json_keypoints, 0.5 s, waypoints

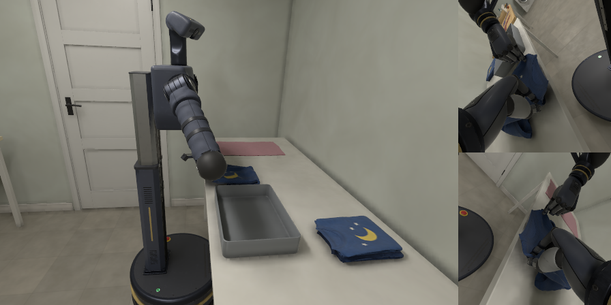R 200 -65 47, 24 -1 -97, 7 100 1, 0, tips 15 36 125, 17 51 126, 6 45 63, -10 43 56, -22 42 51. L 198 118 47, 23 2 -97, -8 100 0, 0, tips 14 -38 125, 16 -53 126, 7 -45 63, -10 -43 56, -22 -41 51. Base. Camera 135 -1159 592, 12 93 -35, 99 -12 4
{"right": {"points": [171.5, -64.3, 163.8, 199.2, -75.3, 47.1, 200.6, -55.4, 47.2], "thumb": [14.6, 35.5, 125.4], "index": [16.6, 51.1, 125.5], "middle": [6.3, 44.7, 62.8], "ring": [-10.3, 43.2, 55.9], "little": [-21.9, 41.8, 51.0]}, "left": {"points": [170.3, 115.9, 163.6, 197.6, 128.1, 47.0, 199.1, 108.2, 47.0], "thumb": [14.2, -38.1, 125.4], "index": [16.3, -52.9, 126.0], "middle": [6.6, -45.1, 62.7], "ring": [-10.0, -43.1, 55.8], "little": [-21.7, -41.4, 50.7]}, "base": [0.0, 0.0, 0.000]}

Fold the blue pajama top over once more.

{"right": {"points": [213.2, -68.1, 206.0, 229.0, -78.9, 87.1, 230.3, -58.9, 87.2], "thumb": [18.7, 70.0, 109.8], "index": [23.6, 18.8, 107.6], "middle": [6.3, 44.5, 63.1], "ring": [-10.8, 43.6, 55.4], "little": [-21.1, 40.7, 52.0]}, "left": {"points": [211.6, 113.1, 205.8, 227.4, 124.5, 87.0, 228.9, 104.6, 87.0], "thumb": [16.4, -57.9, 118.4], "index": [19.6, -33.3, 117.7], "middle": [6.6, -45.2, 62.8], "ring": [-9.9, -42.7, 55.9], "little": [-21.2, -41.2, 50.9]}, "base": [-0.1, 0.0, 0.001]}
